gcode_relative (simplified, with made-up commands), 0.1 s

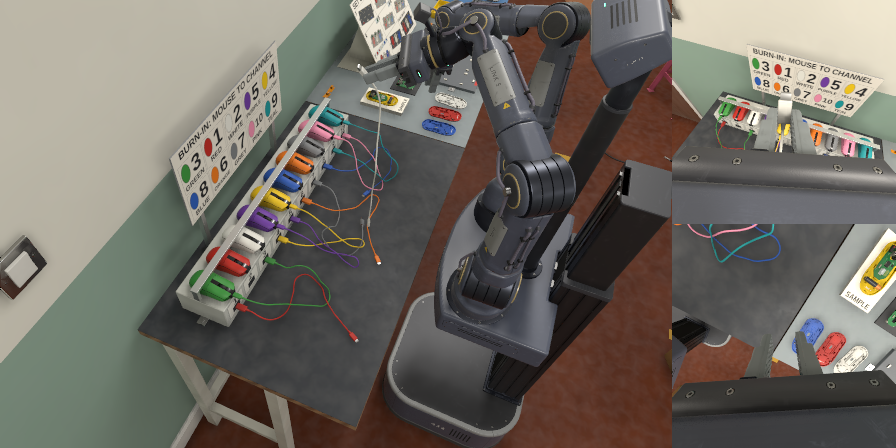R 386 -418 237, 7 5 -100, 59 -81 0, 26. L 426 47 565, 84 23 -50, 27 -96 0, 15. Base. Camera 152 875 1187, 23 -57 -79, -91 -40 2

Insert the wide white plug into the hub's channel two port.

T2 G91 G1 X0.0 Y0.0 Z0.0 A0.0 B0.0 C0.0 S0.0
